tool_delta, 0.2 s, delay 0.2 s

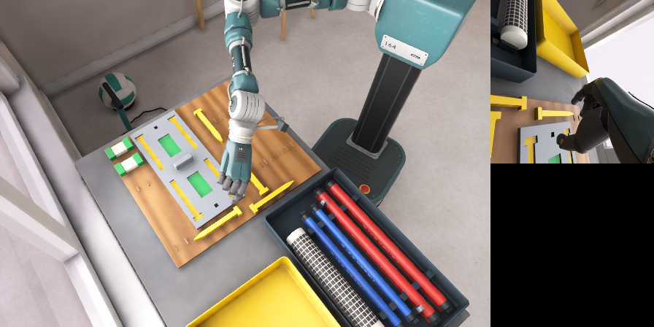R -57 897 438, -32 93 -20, 7 -19 -98, 38, tips 15 10 124, 15 83 126, 6 44 74, -10 41 66, -21 39 60. Base. Camera 1005, -2 87 50, 100 3 0

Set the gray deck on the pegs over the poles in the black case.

R426428513494477458501t500500500i500500500m500500500l500500500 B500500500
